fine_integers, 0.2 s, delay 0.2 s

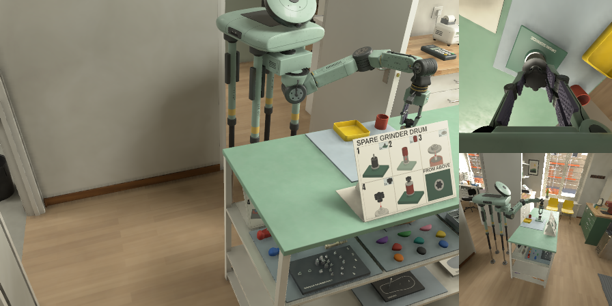R 750 209 1040, 0 0 -100, -97 -25 0, 38. Base. Camera 1624 -1267 1891, -70 45 -55, 54 84 0
74977,20944,104014,24781,-19288,-19,3785,0,0,0

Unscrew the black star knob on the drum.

74981,20941,104326,30323,-8132,-10,2701,15,2,-4
